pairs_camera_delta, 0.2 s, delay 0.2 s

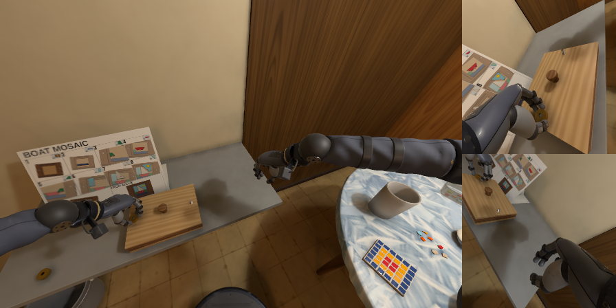R 121 87 558, 0 73 68, -72 -47 51, 21, tips 15 29 124, 24 64 125, 6 64 125, -10 40 66, -22 39 60. L -353 230 559, 0 74 67, -41 61 -68, 21, tips 16 -27 124, 24 -62 125, 5 -65 125, -10 -41 57, -22 -41 52. Base. Camera 617, 0 -73 -68

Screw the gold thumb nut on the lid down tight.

R: position x=+0 y=+0 z=+0 grip=+1 thumb thumb_x=+0 thumb_y=+0 thumb_z=+0 index index_x=+0 index_y=+0 index_z=+0 middle middle_x=+0 middle_y=+1 middle_z=+0 little little_x=+0 little_y=+0 little_z=+0 | L: position x=+0 y=-1 z=+1 rotation rx=+0.4 ry=+18.9 rz=+17.3 grip=-15 thumb thumb_x=-2 thumb_y=-10 thumb_z=-2 index index_x=+0 index_y=+3 index_z=+0 middle middle_x=+1 middle_y=+6 middle_z=-2 ring ring_x=-1 ring_y=-2 ring_z=-1 little little_x=+0 little_y=-1 little_z=-1 | base forward=+0 left=+0 turn_left=+0.0
